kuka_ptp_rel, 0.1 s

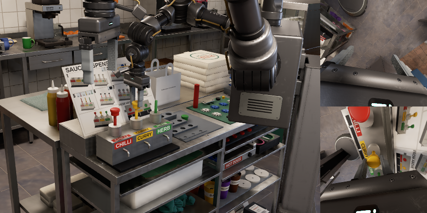R joints 105 16 -117 95 -66 13 -72, 540 -138 218, 0 0 -100, 87 -49 0, 36. L joints -6 142 10 102 -76 50 117, 387 501 523, 0 0 -100, 0 100 0, 110. Torso joints 921. Base. Camera 23 1252 746, 27 -90 -34, -95 -30 3

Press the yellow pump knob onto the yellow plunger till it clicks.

R: GRIP(29.9)
